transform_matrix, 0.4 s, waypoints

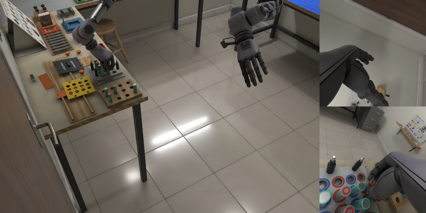R 256 -401 866, 0 0 -100, -9 100 0, 14, tips 15 31 124, 22 60 126, 5 60 125, -12 43 56, -28 40 51. L 480 332 1126, 34 53 -78, -92 2 -39, 96, tips 15 12 123, 26 -105 124, 5 -106 125, -16 -106 122, -40 -102 103. Base. Camera 1366 306 1778, -68 -25 -69, -33 94 -2
right matrix: -0.996 -0.089 0.004 0.256 -0.089 0.996 0.000 -0.401 -0.004 0.000 -1.000 0.866; gripper: 0.014; thumb: 0.015 0.031 0.124; index: 0.022 0.060 0.126; middle: 0.005 0.060 0.125; ring: -0.012 0.043 0.056; little: -0.028 0.040 0.051
left matrix: 0.187 -0.922 0.338 0.480 -0.849 0.021 0.528 0.332 -0.494 -0.386 -0.779 1.126; gripper: 0.096; thumb: 0.015 0.012 0.123; index: 0.026 -0.105 0.124; middle: 0.005 -0.106 0.125; ring: -0.016 -0.106 0.122; little: -0.040 -0.102 0.103
base: 0.000 0.000 0.000

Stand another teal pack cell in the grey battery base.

right matrix: -0.996 -0.089 0.003 0.256 -0.089 0.996 0.000 -0.401 -0.003 0.000 -1.000 0.866; gripper: 0.021; thumb: 0.015 0.028 0.124; index: 0.022 0.064 0.126; middle: 0.005 0.064 0.125; ring: -0.012 0.042 0.056; little: -0.027 0.039 0.051
left matrix: 0.188 -0.922 0.338 0.480 -0.849 0.021 0.528 0.332 -0.494 -0.386 -0.779 1.126
